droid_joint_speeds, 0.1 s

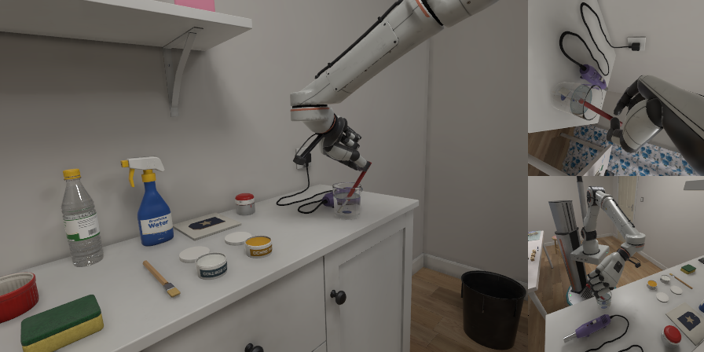R joints 39 30 89 -89 85 23, 368 -538 936, -77 -17 -62, 23 -97 -3, 1, tips 25 50 155, 26 80 157, 9 64 89, -15 61 80, -31 60 72. Torso joints 408. Camera 555 318 1095, 11 -98 -19, -99 -10 -7

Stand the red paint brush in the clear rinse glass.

[-0.09, 0.02, -0.24, 0.01, 0.22, -0.26, 0.90, -0.005, -0.061, 0.010, -0.006, 0.061, -0.004, 0.000, -0.005, 0.036, 0.000, -0.010, 0.021, 0.004, -0.015, 0.031, 0.000]
